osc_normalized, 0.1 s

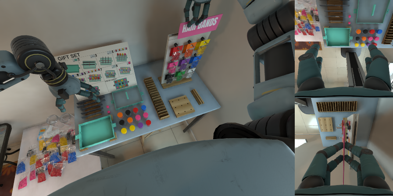R 559 -375 447, -2 -4 -100, 100 0 -2, 0, tips 19 -6 131, 19 7 131, -19 6 131, -19 -7 130. L 415 156 312, 0 0 -100, 0 -100 0, 112, tips 19 66 131, 19 -66 131, -19 -66 131, -19 66 131. Base. Camera 118 -22 722, 47 -16 -87, -32 -95 0

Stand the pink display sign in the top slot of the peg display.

[0.029, 0.009, 0.008, 0.000, 0.000, 0.000, 1.00, 0.000, 0.000, 0.000, 0.000, 0.000, 0.000, 0.000, 0.000, 0.000, 0.000, 0.000, 0.000, -0.001, 0.002, 0.000, 0.000, 0.000, 0.000, -1.00, 0.000, 0.000, 0.000, 0.000, 0.000, 0.000, 0.000, 0.000, 0.000, 0.000, 0.000, 0.000, 0.000, 0.000, 0.000]
